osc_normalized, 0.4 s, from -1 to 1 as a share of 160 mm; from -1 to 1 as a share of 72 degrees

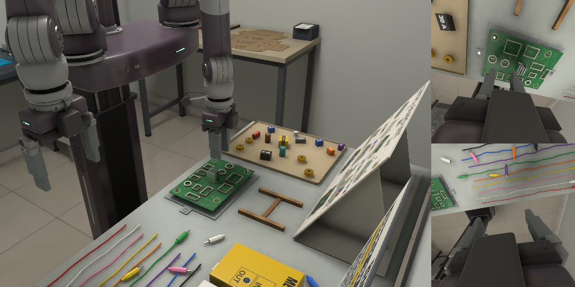R 298 -428 243, 0 1 -100, 0 -100 -1, 94. L 342 -24 89, 1 -1 -100, 10 -100 1, 35. Base. Camera 833 -740 606, -50 71 -50, 82 57 -2

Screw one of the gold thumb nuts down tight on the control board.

[0.000, 0.000, 0.000, 0.000, 0.000, 0.000, -1.00, -0.110, 0.557, -0.061, 0.001, 0.000, 0.222, 0.26, 0.000, 0.000, 0.000]
